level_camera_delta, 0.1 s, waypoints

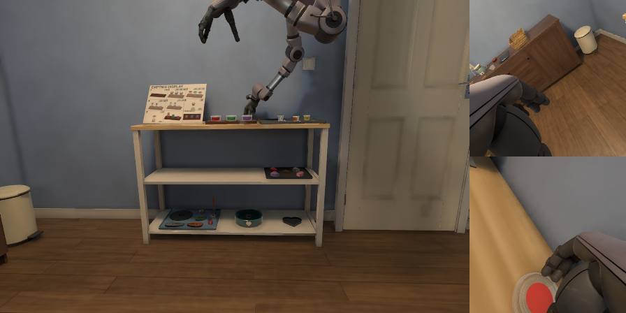R 103 93 1800, 0 100 2, -45 -2 89, 53, tips 14 11 124, 23 78 125, 5 80 125, -12 42 56, -28 40 51. L -46 -228 924, 0 100 0, 100 0 -2, 96, tips 15 12 123, 26 -105 124, 5 -106 125, -16 -106 122, -40 -102 103. Base. Camera 913, 0 20 98, 100 2 0

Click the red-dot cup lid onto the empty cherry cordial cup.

R494484496500500499486t501511499i500495499m500494499r500499500l500500500 L500500500 B500500500
